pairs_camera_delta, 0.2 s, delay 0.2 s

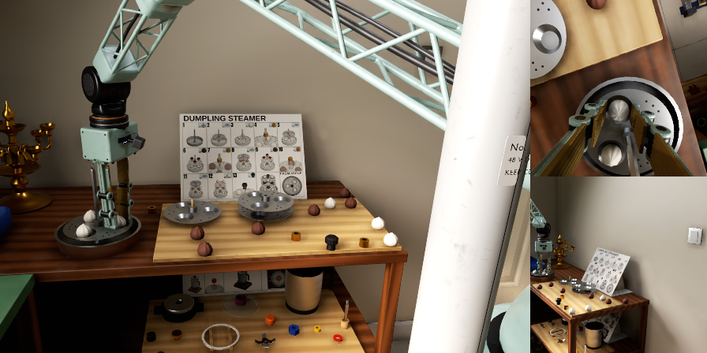R -384 101 1132, -3 95 32, -32 30 -90, 44. Camera 546, 3 -95 -32

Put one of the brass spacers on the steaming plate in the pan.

position x=-1 y=-2 z=+0 rotation rx=+0.0 ry=+0.0 rz=-0.1 grip=+10
